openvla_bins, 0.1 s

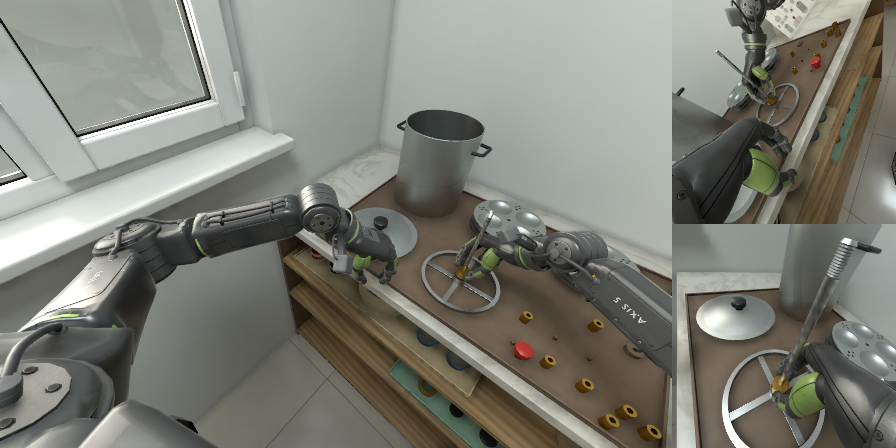R 301 106 656, -39 69 61, 2 -65 76, 20, tips 15 31 124, 23 66 125, 5 66 125, -10 43 56, -22 42 51. L 78 113 599, 0 73 68, -98 13 -14, 24, tips 15 -27 124, 24 -66 125, 6 -66 125, -10 -40 66, -21 -39 60. Base. Camera 1438, 0 -73 -68

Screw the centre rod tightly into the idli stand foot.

128 128 128 128 145 144 16 128 127 128 128 129 128 128 128 128 128 128 128 128 128 128 128 128 128 128 128 128 65 128 128 128 128 128 128 128 128 128 128 128 128 128 128 128 128 128 128
